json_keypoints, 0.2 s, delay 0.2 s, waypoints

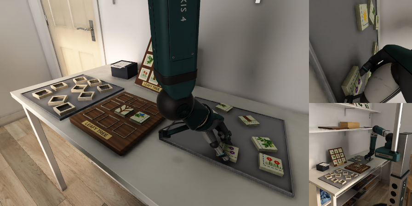R 553 -294 21, 13 -64 -76, 98 21 0, 30, tips 15 14 124, 15 75 125, 6 43 68. Camera 172 -353 351, 66 57 -50, 66 -75 2
{"arm": {"points": [537.5, -217.8, 112.6, 528.8, -299.2, 21.4, 577.8, -288.8, 21.2], "thumb": [15.0, 14.2, 124.1], "index": [14.8, 75.3, 125.1], "middle": [6.3, 43.4, 68.1]}}

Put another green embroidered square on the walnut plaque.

{"arm": {"points": [538.1, -218.5, 112.7, 525.4, -300.6, 21.4, 582.3, -288.6, 21.2], "thumb": [14.9, 8.1, 124.2], "index": [14.6, 82.7, 125.3], "middle": [6.3, 43.4, 68.3]}}
